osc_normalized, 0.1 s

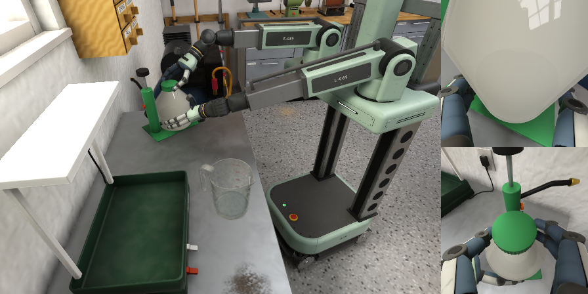R 736 -225 1086, 79 22 -58, 27 -96 0, 62, tips 0 -40 145, 12 39 146, -12 39 146. L 727 -201 943, 56 -71 -42, -79 -62 1, 126, tips 0 77 144, 12 -70 146, -12 -67 146. Camera 896 790 1537, -27 -74 -62, -93 37 -4

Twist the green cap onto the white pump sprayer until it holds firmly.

[0.001, 0.005, -0.001, 0.000, 0.001, -0.112, 0.24, 0.000, 0.000, 0.000, 0.000, 0.000, 0.000, 0.000, 0.000, 0.000, 0.000, 0.000, 0.000, 0.000, 0.000, 0.000, -0.80, 0.000, 0.000, 0.000, 0.000, 0.000, 0.000, 0.000, 0.000, 0.000]
